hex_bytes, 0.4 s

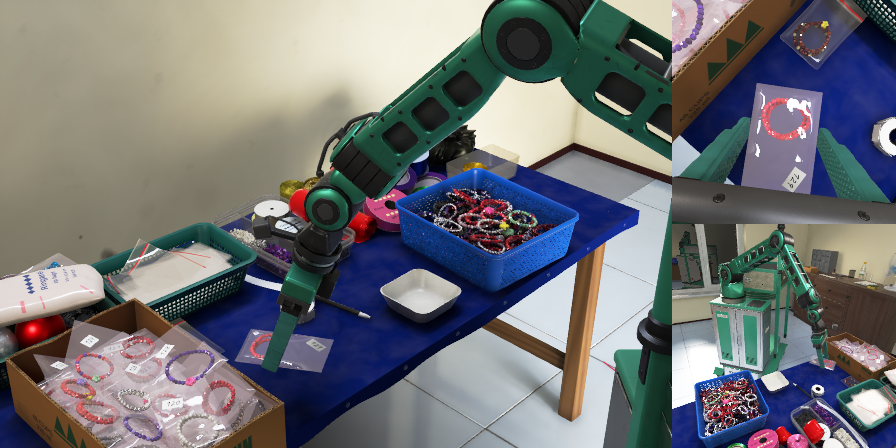R -98 893 1199, -32 94 7, 22 0 98, 84. Camera 1509, -1 49 87, 100 1 0

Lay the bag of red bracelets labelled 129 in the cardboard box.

9D97434896EC7F7AF7611
